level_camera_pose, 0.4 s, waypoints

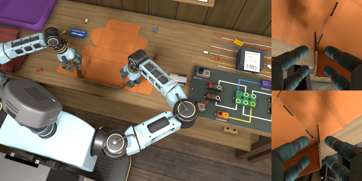R -78 1091 546, -25 97 6, 55 19 -81, 24, tips 19 -19 131, 19 20 131, -19 21 131, -19 -20 131. L -358 1088 629, 23 97 -12, 97 -21 12, 24, tips 18 20 131, 19 -20 131, -19 -20 132, -19 20 131. Base. Camera 1181, -4 91 40, 100 4 0
R480773387475597506555519419024t500500500i500500500m500500500r500500500 L410772407523597488597479512024t500500500i500500500m500500500r500500500 B500500500

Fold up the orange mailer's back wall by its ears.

R487770395472596503501504400024 L408769417525596484574491567024i500499500
